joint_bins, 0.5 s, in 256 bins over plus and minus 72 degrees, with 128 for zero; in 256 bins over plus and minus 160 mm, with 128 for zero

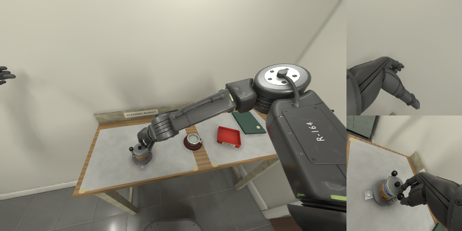R joints 105 14 -113 116 58 -46 68, 408 101 82, 0 0 -100, 61 79 0, 0, tips 4 31 105, 21 49 105, 6 37 61, -8 33 55, -18 34 48. L joints 144 105 -114 108 -103 42 -89, 500 502 366, 79 -58 -22, -58 -81 3, 81, tips 13 10 103, 18 -89 104, 3 -90 105, -11 -90 102, -24 -88 86. Torso joints 684. Base. Camera 135 0 518, 72 -3 -69, -3 -100 0

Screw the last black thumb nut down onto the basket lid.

128 128 128 128 128 128 128 17 121 120 128 131 137 129 128 128 128 128 128 128 128 128 128 128 128 128 128 128 128 128 255 128 128 128 128 128 128 128 128 128 128 128 128 128 128 128 128 128 128 128
